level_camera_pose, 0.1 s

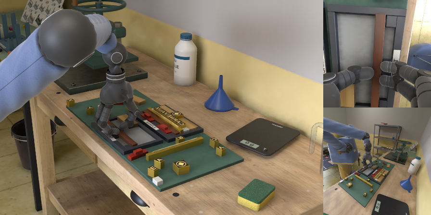R -137 715 1379, 1 100 0, -84 1 -55, 11, tips 0 -18 159, 15 16 160, -15 15 161. Base. Camera 1626, 0 42 91, 100 -1 0
R466679595501600500416501445011t500500500i500500500m500500500 B500500500

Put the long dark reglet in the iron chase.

R465679594500600502416501445000t500509494i500493496m500492496
